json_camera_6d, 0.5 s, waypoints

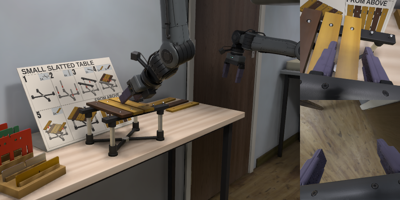R 421 -115 1739, -15 95 28, -44 -32 84, 94. L -68 -8 1140, -53 45 72, 75 -15 64, 48. Base. Camera 415, 0 -97 -24
{"right": {"position": [0.421, -0.115, 1.739], "rotation": [-0.885, 0.000, -0.465, -0.441, -0.319, 0.839], "gripper": 0.094}, "left": {"position": [-0.068, -0.008, 1.140], "rotation": [-0.400, -0.879, 0.257, 0.750, -0.153, 0.643], "gripper": 0.048}, "base": [0.000, 0.000, 0.000]}

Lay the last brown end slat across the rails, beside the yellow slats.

{"right": {"position": [0.421, -0.115, 1.739], "rotation": [-0.885, 0.000, -0.465, -0.441, -0.319, 0.839], "gripper": 0.094}, "left": {"position": [-0.059, -0.054, 1.157], "rotation": [-0.369, -0.884, 0.287, 0.800, -0.144, 0.583], "gripper": 0.053}, "base": [0.000, 0.000, 0.000]}
